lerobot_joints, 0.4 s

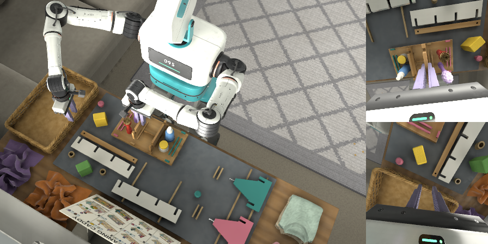R joints 121 56 -125 101 -75 79 112, 460 -319 128, 0 0 -100, 96 29 0, 34. L joints 107 9 -95 104 -74 84 -84, 345 -27 155, 0 1 -100, 3 -100 -1, 8. Torso joints 289. Base. Camera 904 443 1583, -40 -20 -89, -49 87 3
{"right_j1.pos": 121.0, "right_j2.pos": 55.5, "right_j3.pos": -125.1, "right_j4.pos": 101.2, "right_j5.pos": -75.0, "right_j6.pos": 78.7, "right_j7.pos": 111.8, "right_grip.pos": 27, "left_j1.pos": 107.0, "left_j2.pos": 8.9, "left_j3.pos": -95.3, "left_j4.pos": 104.5, "left_j5.pos": -74.2, "left_j6.pos": 84.1, "left_j7.pos": -84.5, "left_grip.pos": 6, "t1.pos": 289.3, "forward.pos": 0.0, "left.pos": 0.0, "turn_left.pos": 0.0}

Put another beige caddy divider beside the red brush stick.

{"right_j1.pos": 121.0, "right_j2.pos": 55.6, "right_j3.pos": -125.1, "right_j4.pos": 101.2, "right_j5.pos": -75.0, "right_j6.pos": 78.6, "right_j7.pos": 111.8, "right_grip.pos": 27, "left_j1.pos": 100.9, "left_j2.pos": 5.2, "left_j3.pos": -100.8, "left_j4.pos": 104.5, "left_j5.pos": -81.6, "left_j6.pos": 78.0, "left_j7.pos": -80.9, "left_grip.pos": 0, "t1.pos": 289.4, "forward.pos": -0.1, "left.pos": 0.0, "turn_left.pos": 0.0}
